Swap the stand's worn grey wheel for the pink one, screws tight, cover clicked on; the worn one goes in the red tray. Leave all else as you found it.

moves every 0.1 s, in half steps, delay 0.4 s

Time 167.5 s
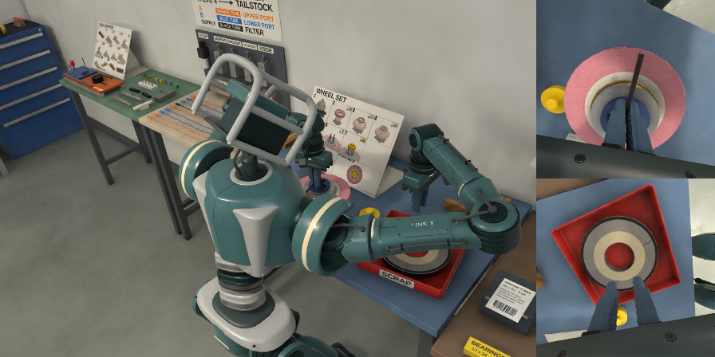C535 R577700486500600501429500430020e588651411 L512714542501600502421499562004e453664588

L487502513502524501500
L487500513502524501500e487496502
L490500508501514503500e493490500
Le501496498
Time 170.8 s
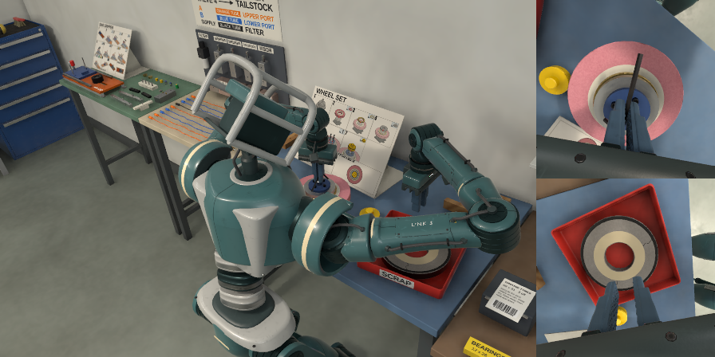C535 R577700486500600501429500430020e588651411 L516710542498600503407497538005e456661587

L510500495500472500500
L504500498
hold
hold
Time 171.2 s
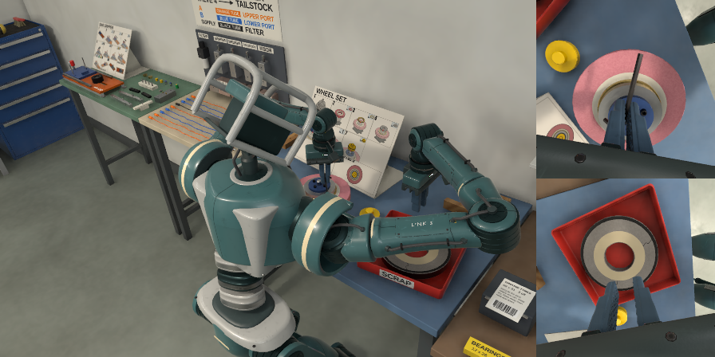C535 R577700486500600501429500430020e588651411 L521710540498600502400498493005e462659585

L502500501500494500500
L503502502500490500500
L503502502500490500500
L503502502500488500500
L503502502500488500500
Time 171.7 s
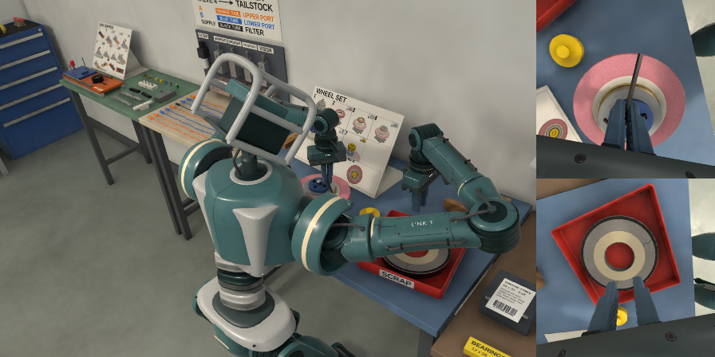C535 R577700486500600501429500430020e588651411 L521710540498600501401498488005e462659585

L503502502502488501500
L503502502502488501500
L505502503500490500500
L505502503498490499500
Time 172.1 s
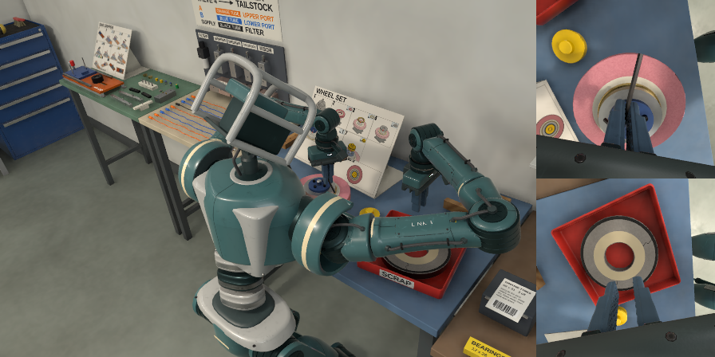C535 R577700486500600501429500430020e588651411 L522711540498600501402498479005e462659585

L503502502500488500500
L503502502500488500500
L503502502500488500500
L503502502500488500500
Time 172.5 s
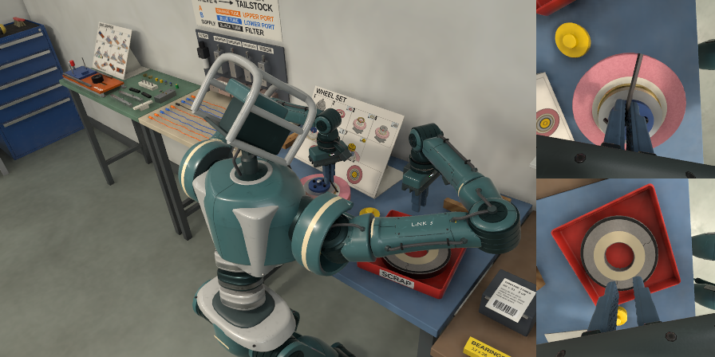C535 R577700486500600501429500430020e588651411 L523711541497600501404498471005e463659585

L505502503500488500500
L505502503500488500500
L503502502500488500500
L503502502500488500500
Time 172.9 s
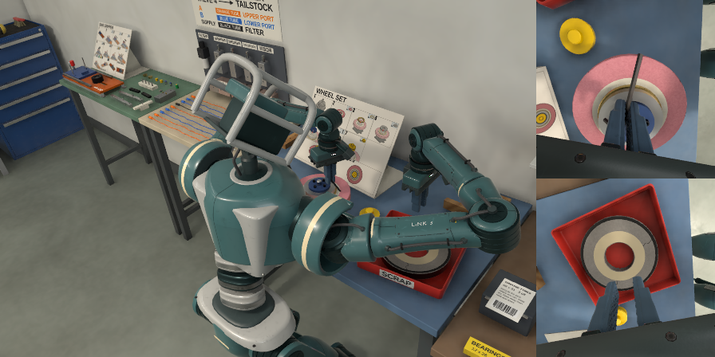C535 R577700486500600501429500430020e588651411 L524712541498600501408498462005e463659585

L503502502500490500500
L502502501500494500500
L502504501
L500504500
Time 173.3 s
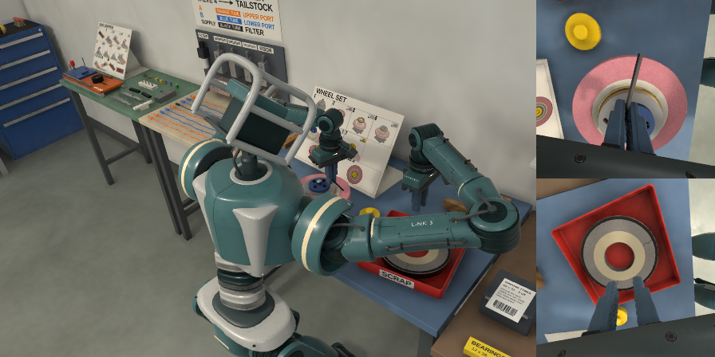C535 R577700486500600501429500430020e588651411 L525712542498600501411498455005e464659584

L498502499500504500500
L497502498500506500500
L498504499500506500500
L498504499500506500500
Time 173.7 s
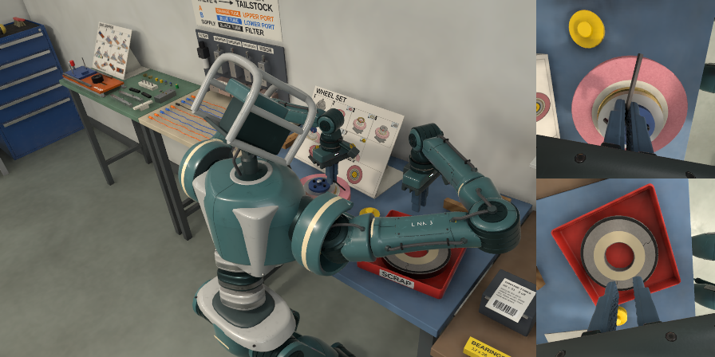C535 R577700486500600501429500430020e588651411 L525713542497600500413498450005e464660584

L497502501500508500500
L497502501500508500500
L498502499500506500500
L498504499500506500500
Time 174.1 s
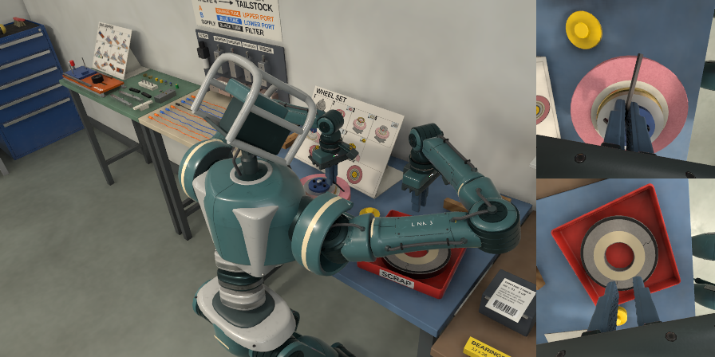C535 R577700486500600501429500430020e588651411 L525713542497600501412498453005e464660584

L498504499500506500500
hold
L500500500
hold
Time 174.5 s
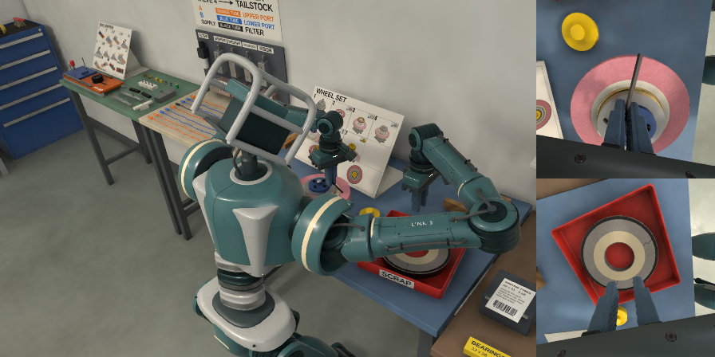C535 R577700486500600501429500430020e588651411 L524714542497600501409498458005e463661585

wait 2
L497500501
hold
L498500499
L499500497
L502500497
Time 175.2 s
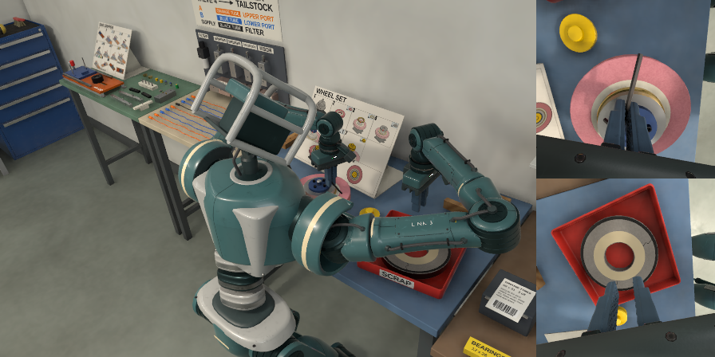C535 R577700486500600501429500430020e588651411 L524714542497600501408498460005e463661585

hold
hold
L502500501
hold
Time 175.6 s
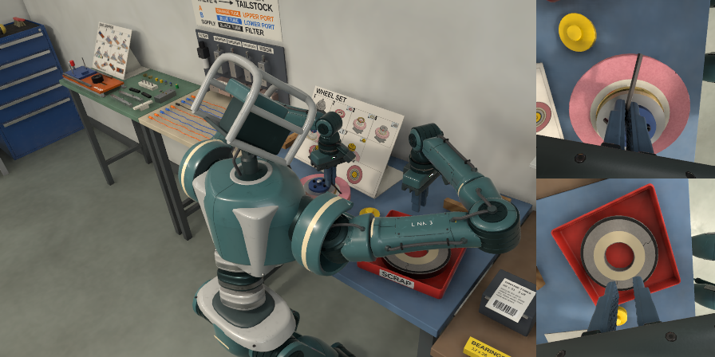C535 R577700486500600501429500430020e588651411 L524714541497600501408498460005e463661585

L501500503
L501500503500498500500
L502500501500494500500
L502500501500494500500
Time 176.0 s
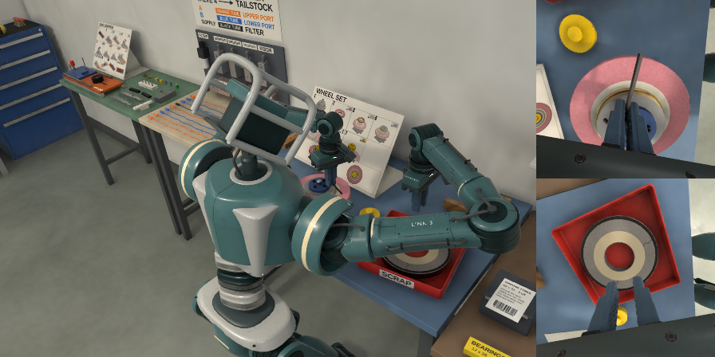C535 R577700486500600501429500430020e588651411 L524714541497600501408498460005e464661585

L502500501500494500500
L502500501500494500500
L502500501500494500500
L502502501500494500500
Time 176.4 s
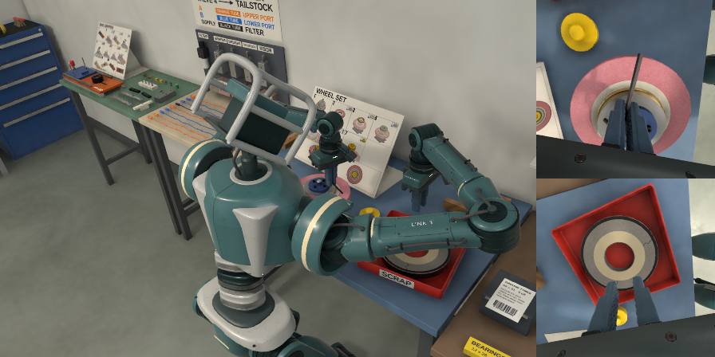C535 R577700486500600501429500430020e588651411 L525714542497600501409498458005e464661585

L502502501500494500500
L502500501500494500500
L503500499500494500500
L503500499500494500500
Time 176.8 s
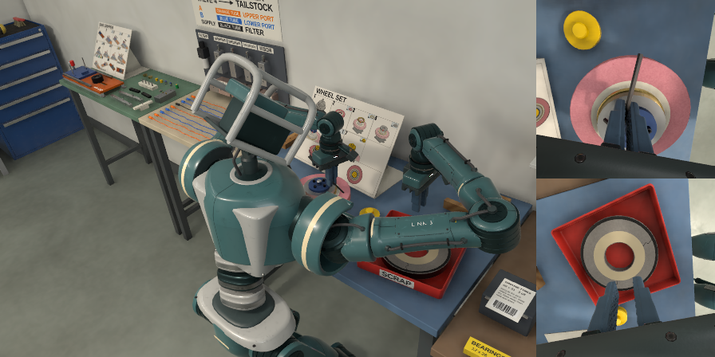C535 R577700486500600501429500430020e588651411 L525715542497600501411498454005e464661585

hold
L497500498500506500500e501494498
L492500498500516500500e498492499
L492500498500520500500
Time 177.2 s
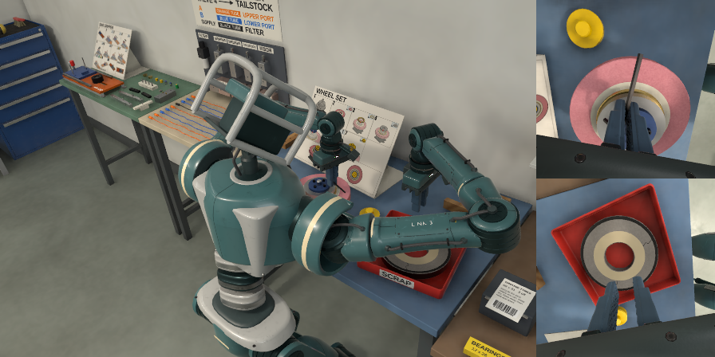C535 R577700486500600501429500430020e588651411 L525715542497600500414498450005e464661585

L494500499500520500500
L494500499500518500500
L492500498500518500500
L492500498500520500500
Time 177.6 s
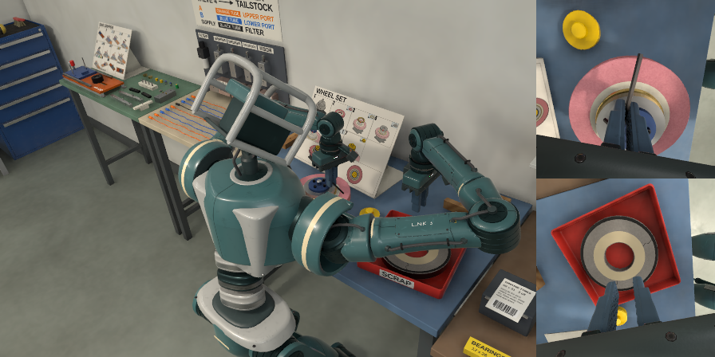C535 R577700486500600501429500430020e588651411 L524715542497600501410498456005e464660584

L492500498500522500500
L490500497500522500500
L490500497500520500500
L494500499500512500500
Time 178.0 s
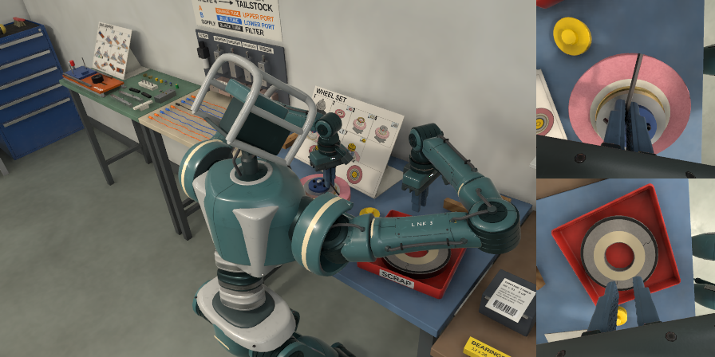C535 R577700486500600501429500430020e588651411 L523715541497600501405498469005e463661585

hold
hold
L496500500500514500500
L488500500498528499500
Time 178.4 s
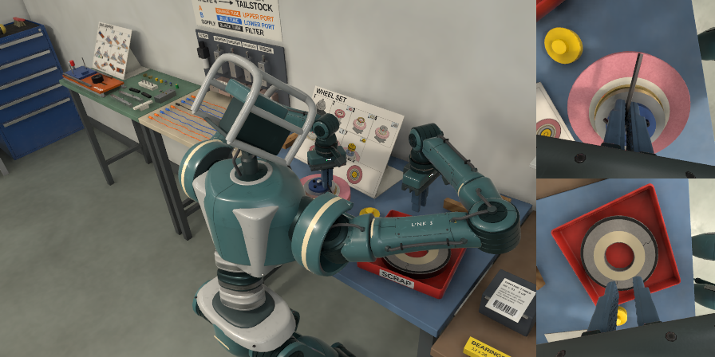C535 R577700486500600501429500430020e588651411 L521715541497600502401498485005e462661585

L486500501498532499500
L488500500500528500500
L494500499500518500500
hold
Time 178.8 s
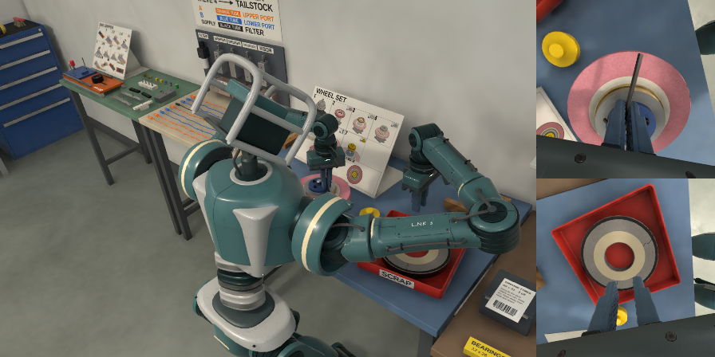C535 R577700486500600501429500430020e588651411 L520715541498600502400498496005e461662586

hold
L495500501500512500500
L489500503500526500500e489492503
L488500504500532500500e489494503
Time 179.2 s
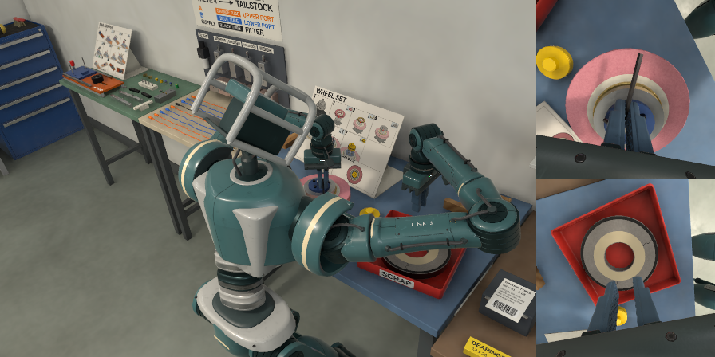C535 R577700486500600501429500430020e588651411 L518715540498600502401498510005e459662586

L489498503500530500500
L492500502500518500500
L497500501
hold
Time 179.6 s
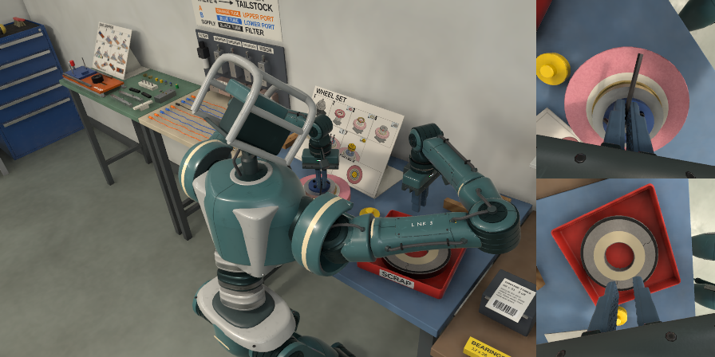C535 R577700486500600501429500430020e588651411 L517715541498600502403498523005e458662587

hold
L496500502500514500500
L490500505500528500500
L487500506500530500500
L490500505500528500500
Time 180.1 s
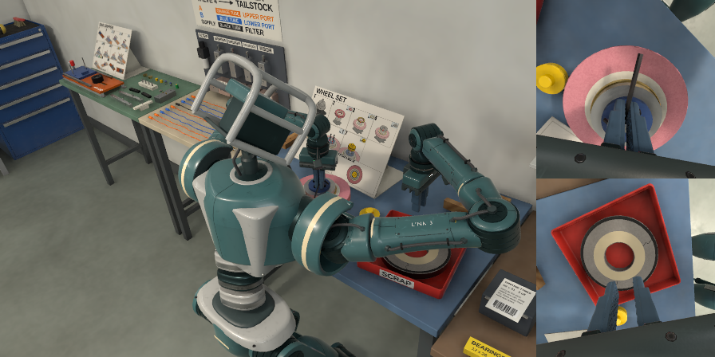C535 R577700486500600501429500430020e588651411 L515715541498600502406498534005e457662587

L495500504500518500500
hold
hold
L493500503500514500500
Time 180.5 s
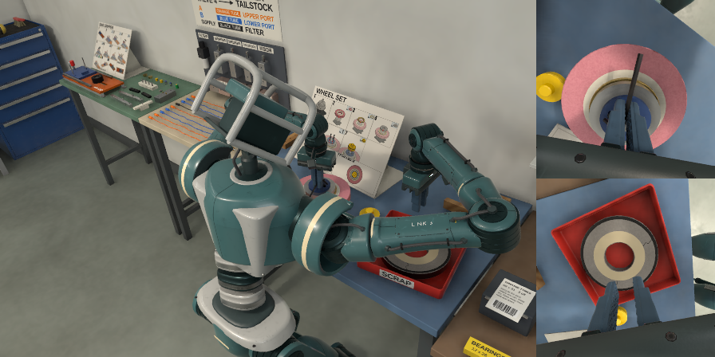C535 R577700486500600501429500430020e588651411 L514715542499600503413498549005e455662588

L490500505500528500500
L490500508498532499500
L492500509498528499500
L495500504500516500500
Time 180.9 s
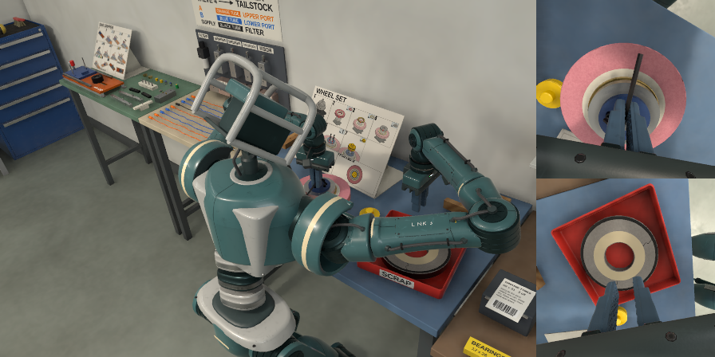C535 R577700486500600501429500430020e588651411 L513715543499600503417497555005e454663588

hold
L500500500
L500500500500500500500
L499500502500502500500
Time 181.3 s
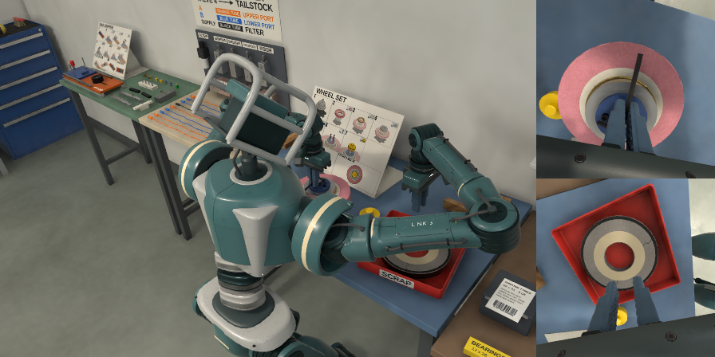C535 R577700486500600501429500430020e588651411 L511715544500600503431498572005e451664589

L497500505500514500500
L495500509500526500500e490494501
L492500509500530500500
L492498509500530500500
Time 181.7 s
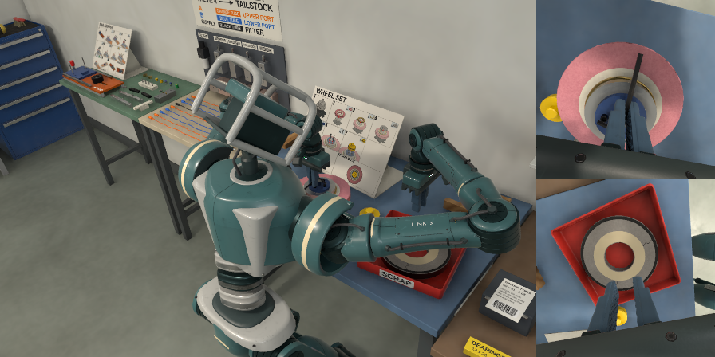C535 R577700486500600501429500430020e588651411 L511715545500600503433498574005e450664589

L496500507500518500500
hold
hold
L500498500500500500500
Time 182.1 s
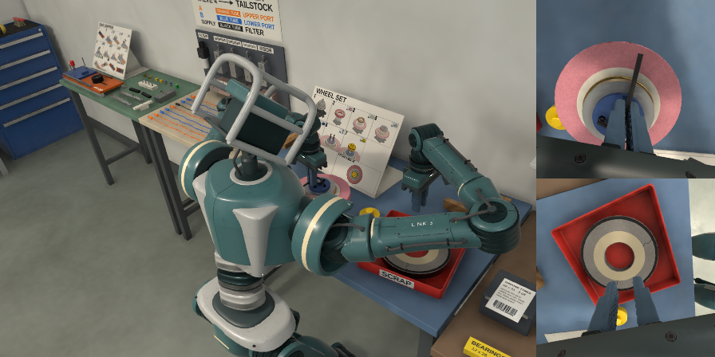C535 R577700486500600501429500430020e588651411 L509715546500600503448497585005e448663589

L500498500500502500500
L497500505500514500500
L497500510498526499500
L496500511498530499500
L496500511500530500500
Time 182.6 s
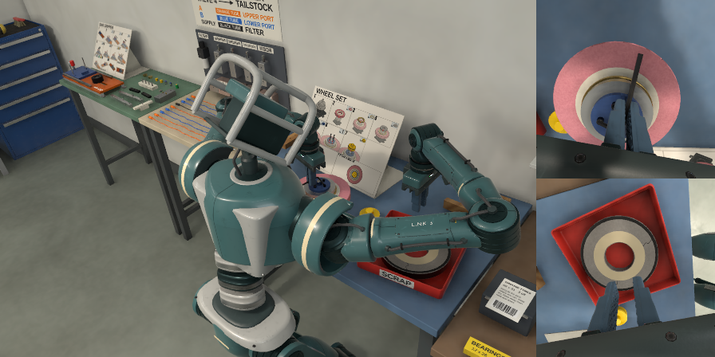C535 R577700486500600501429500430020e588651411 L509715547500600503452497588005e447663589

L498500508500518500500
hold
hold
hold
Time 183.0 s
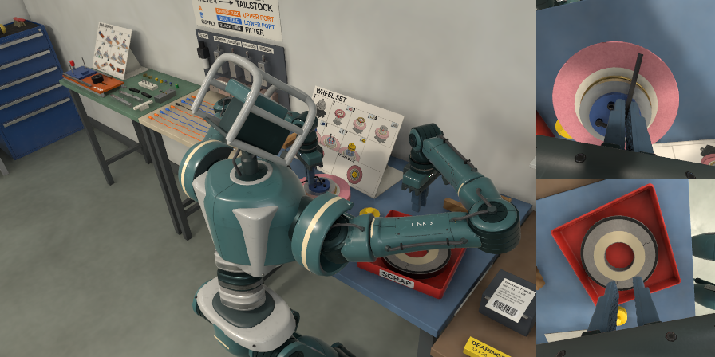C535 R577700486500600501429500430020e588651411 L508715549501600503470498595005e445664590

L500500496500492500500
L501498494500486500500
L503492495500490500500
L501484498500494500500
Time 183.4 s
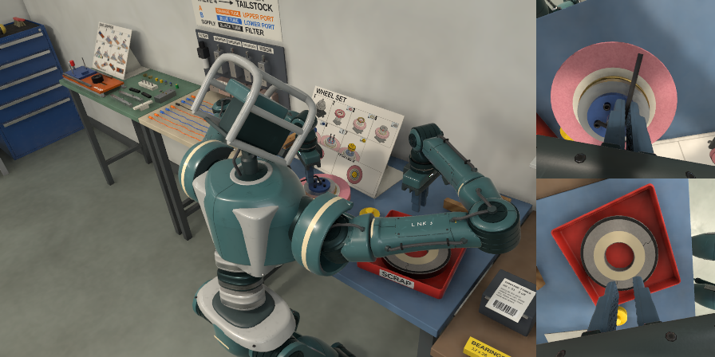C535 R577700486500600501429500430020e588651411 L508715550501600502475498597005e444665590

L503482499502488501500
L507484500502476501500
L514490499502460501500
L518498497502446501500e518488497
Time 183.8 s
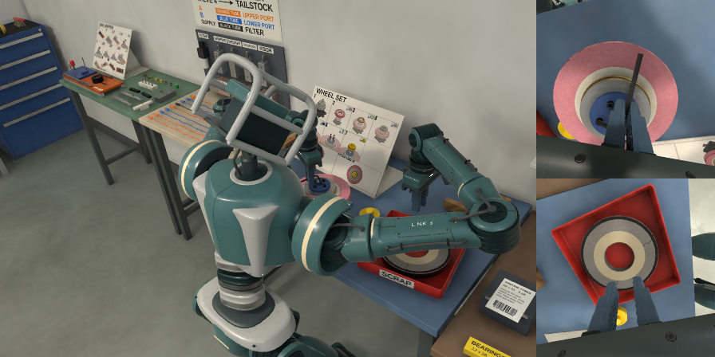C535 R577700486500600501429500430020e588651411 L508713549501600502468498595005e445664590

L521500496499440502500e522488495
L521500496499440502500
L520500498502440501500
L520500498502440501500
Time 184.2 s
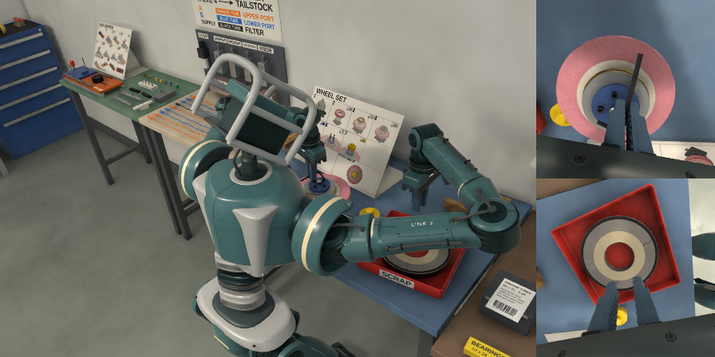C535 R577700486500600501429500430020e588651411 L511711548499600504442497581005e449661589

L521500496502438501500
L521502496501438503500
L521500496501440503500
L519500495502440501500e519488492
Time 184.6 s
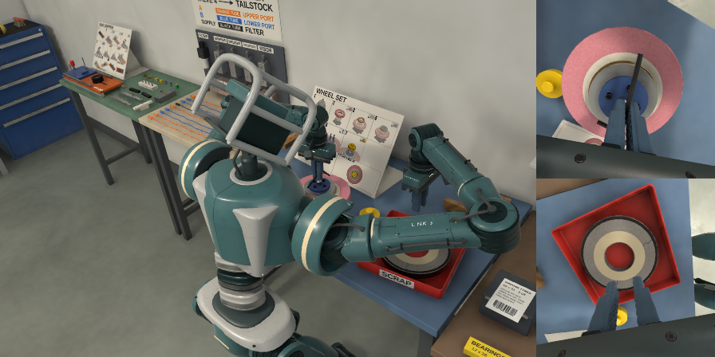C535 R577700486500600501429500430020e588651411 L516711548497600503411496546005e454660588

L519500495502440501500
L521500496502438501500
L521500496502438501500
L521500496500440500500
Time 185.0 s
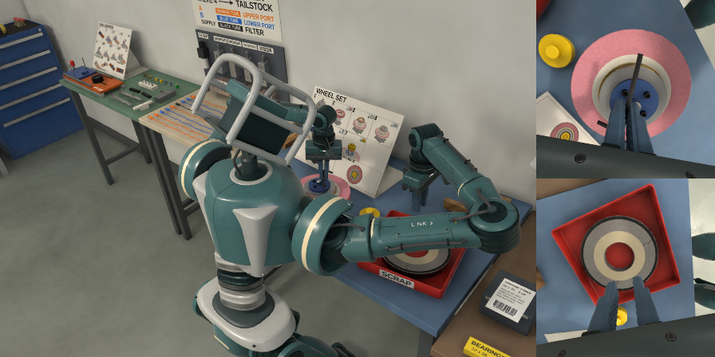C535 R577700486500600501429500430020e588651411 L520711547495600502400495501005e459659586

L521500496499440502500
L521500496501440503500
L520500498502442501500e514488492
L518500497500450500500
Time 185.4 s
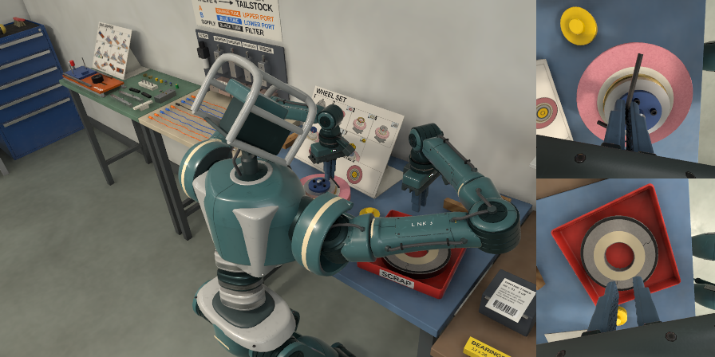C535 R577700486500600501429500430020e588651411 L524711546494600500408495460005e462658585

L508500498500470500500
hold
L500500500
hold
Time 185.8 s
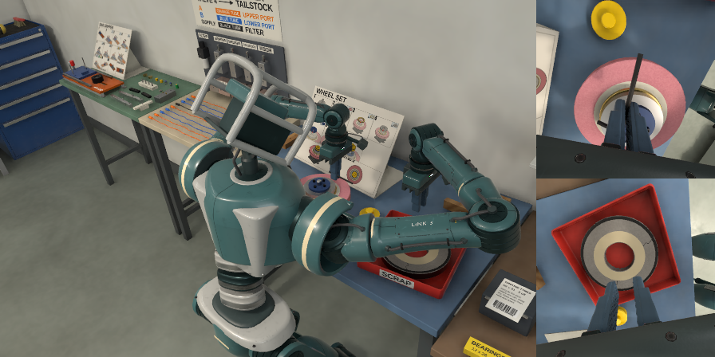C535 R577700486500600501429500430020e588651411 L529711545494600497438494422005e466657583

L500500500500500500500
L502500501500496500500
L503500502500490500500
L505500503500490500500
L503500502500492500500
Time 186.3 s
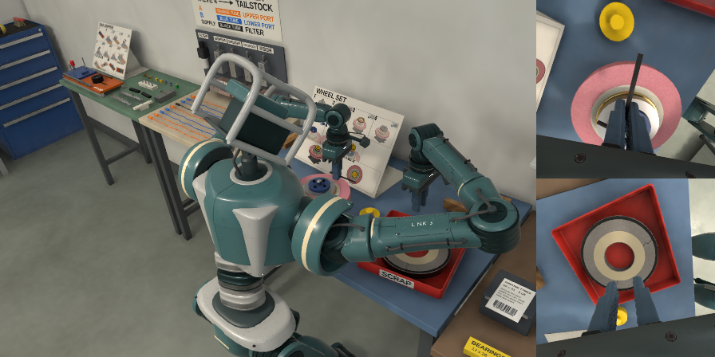C535 R577700486500600501429500430020e588651411 L529711545495600497442495419005e466657583

L503502499
L499502497500502500500
L498504499500506500500
L498504499500506500500
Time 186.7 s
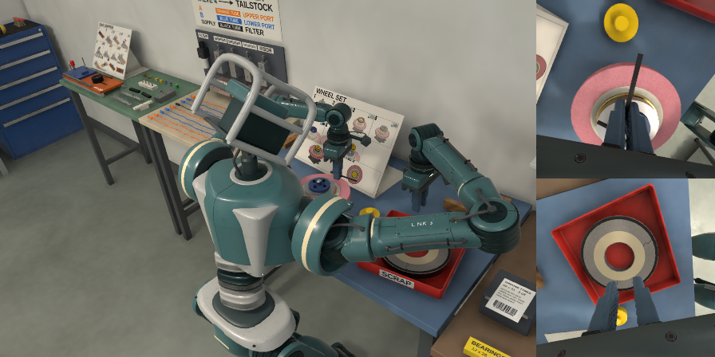C535 R577700486500600501429500430020e588651411 L530711546495600497448495415005e466657583

L499502497500506500500
L498502496500506500500
L498502496500506500500
L498502499500506500500
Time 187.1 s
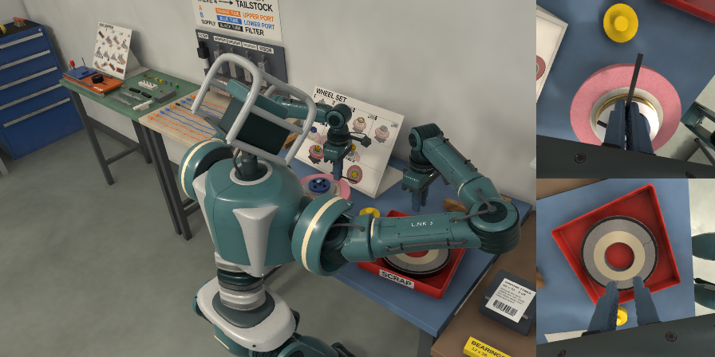C535 R577700486500600501429500430020e588651411 L530712545495600497445495417005e466657583

L498502499500506500500
L498504499500506500500
L499504497500506500500
L499502497500504500500
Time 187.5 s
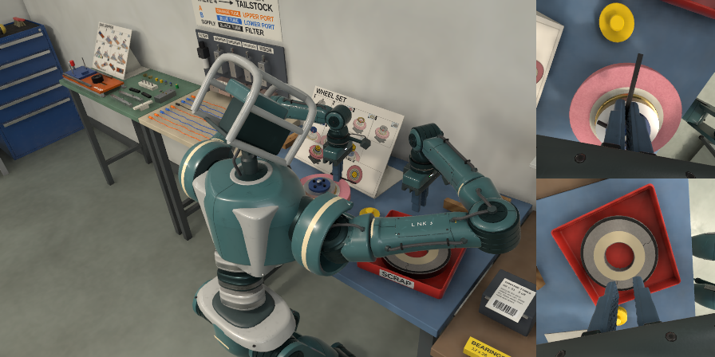C535 R577700486500600501429500430020e588651411 L530712545495600497441495419005e466658583

L500500500
hold
hold
L499500502
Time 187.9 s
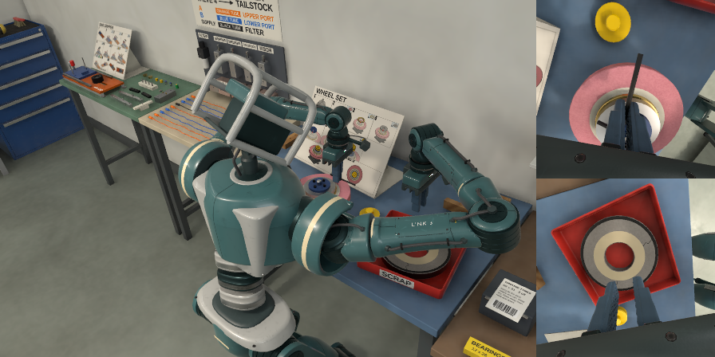C535 R577700486500600501429500430020e588651411 L530713544494600497438494422005e466658583

hold
L498500499
hold
L499500497
L501500498
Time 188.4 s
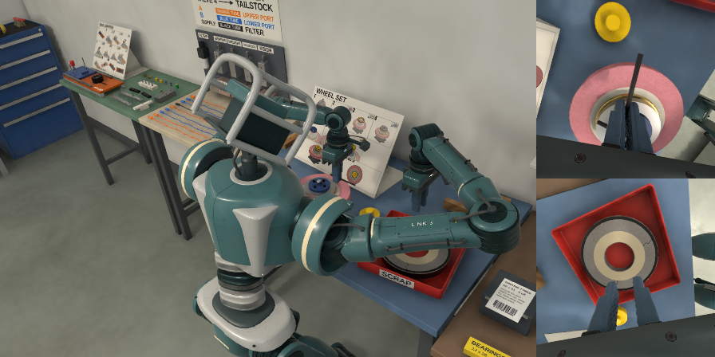C535 R577700486500600501429500430020e588651411 L529713544494600497438494422005e466658583

hold
L501500498
hold
hold
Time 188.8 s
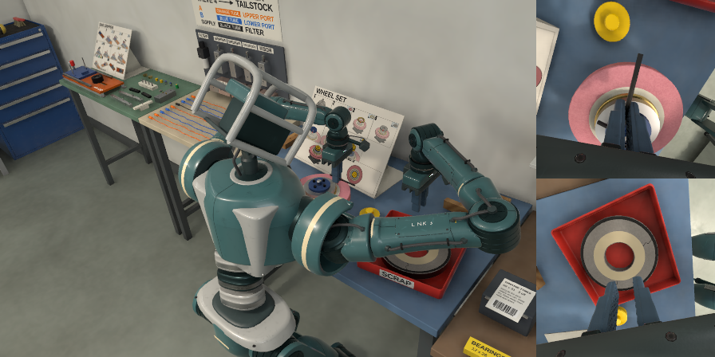C535 R577700486500600501429500430020e588651411 L529713544494600497438495422005e466658583

hold
L502500501
hold
L501500503
L501500503
L501500503500498500500
L501500503500496500500
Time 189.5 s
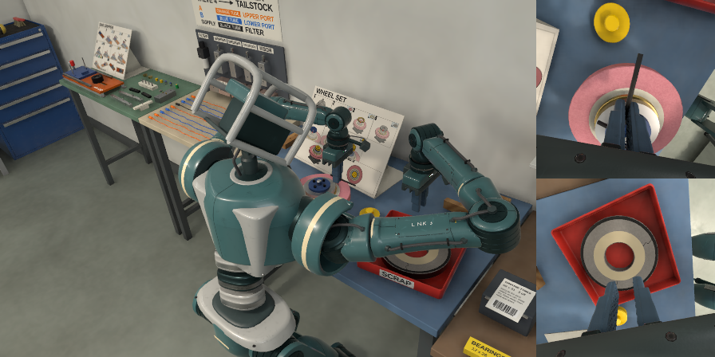C535 R577700486500600501429500430020e588651411 L530713544494600497438494422005e467658583

L501500503500494500500
L502500501500494500500
L502502501500494500500
L502502501500494500500
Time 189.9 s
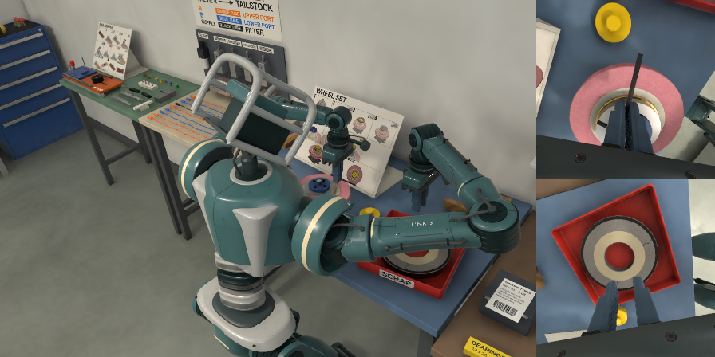C535 R577700486500600501429500430020e588651411 L530713544494600497439494421005e467658583

L501500503500494500500
L501500503500494500500
L501500503500494500500
L502500501500494500500
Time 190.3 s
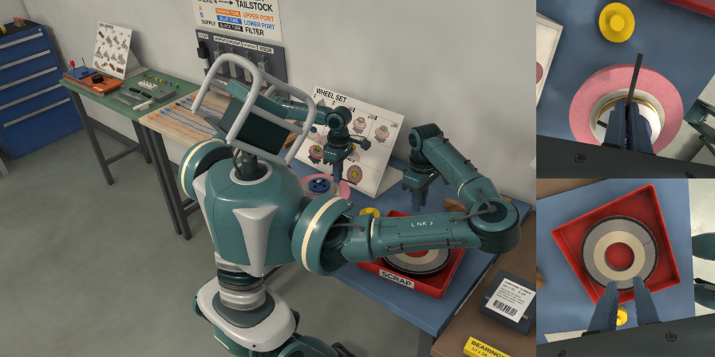C535 R577700486500600501429500430020e588651411 L530713545494600497443494418005e467658583

L502500501500494500500
hold
L498502499500506500500
L496502495500516500500
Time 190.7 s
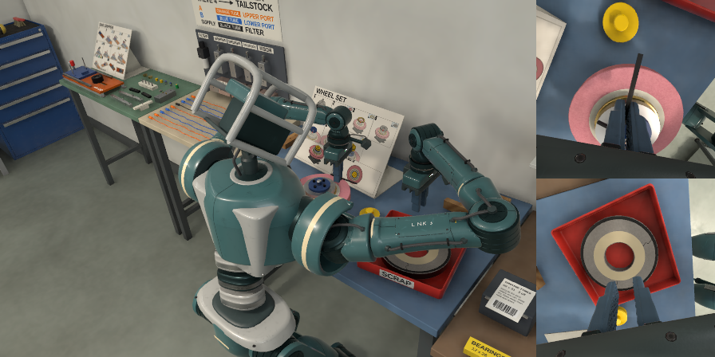C535 R577700486500600501429500430020e588651411 L530713545495600497447494415005e466658583

L495500492500520500500
L493498491500520500500
L494500494500518500500
L494500494500518500500e497494501
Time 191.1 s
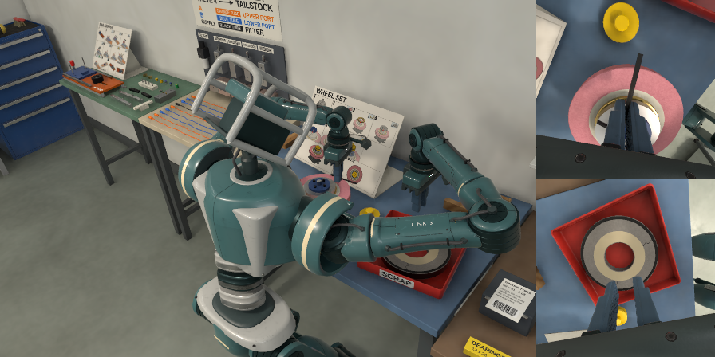C535 R577700486500600501429500430020e588651411 L530714545495600497443494418005e466659583

L492500493500520500500
L492500493500522500500
L492500493500522500500
L494500494500520500500
